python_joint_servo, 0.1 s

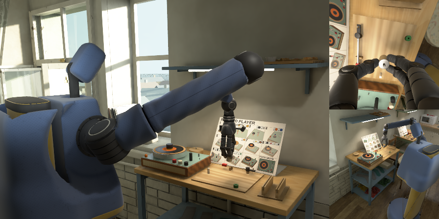R joints 121 31 -121 100 -72 23 -44, 795 -181 140, 1 0 -100, -94 -34 -1, 16, tips 0 -23 176, 15 16 178, -15 15 178. Torso joints 604. Base. Camera -401 -1167 623, 61 78 -15, 78 -62 -3
arm.servo_j([2.115, 0.532, -2.113, 1.741, -1.252, 0.402, -0.772])
arm.gripper.move(0.016)
arm.move_thumb(0.000, -0.023, 0.176)
arm.move_index(0.015, 0.016, 0.178)
arm.move_middle(-0.015, 0.015, 0.178)
torso.move(0.604)
base.move(0.000, 0.000, 0.000)

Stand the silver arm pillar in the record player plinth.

arm.servo_j([2.095, 0.446, -2.079, 1.711, -1.245, 0.417, -0.704])
arm.gripper.move(0.001)
arm.move_thumb(0.000, -0.010, 0.172)
arm.move_index(0.015, 0.004, 0.173)
arm.move_middle(-0.015, 0.005, 0.174)
base.move(0.000, 0.000, -0.001)
